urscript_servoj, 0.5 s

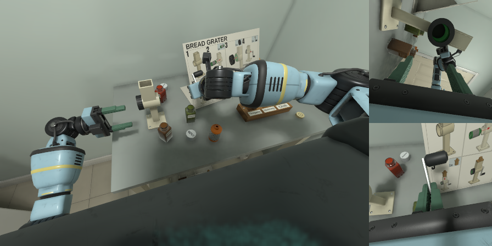R joints 92 47 -84 120 31 -80 69, 553 -202 168, 76 -5 -65, 7 -98 16, 5. L joints 43 12 -6 79 -78 87 -157, 511 95 134, -1 -100 -1, 14 -1 99, 72. Torso joints 481. Base. Camera 132 -21 534, 58 -17 -80, -28 -96 0
servoj([1.6084, 0.8249, -1.4740, 2.1022, 0.5336, -1.4003, 1.1966]) # right
rq_move(244) # right
servoj([0.7516, 0.2047, -0.1070, 1.3800, -1.3533, 1.5153, -2.7434]) # left
rq_move(88) # left
set_torso([0.481])
set_base([0.000, 0.000, 0.0000])

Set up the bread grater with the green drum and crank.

servoj([1.4912, 0.5540, -1.5134, 1.9786, 0.1453, -1.4362, 1.4863]) # right
rq_move(255) # right
set_base([0.000, 0.000, 0.0002])
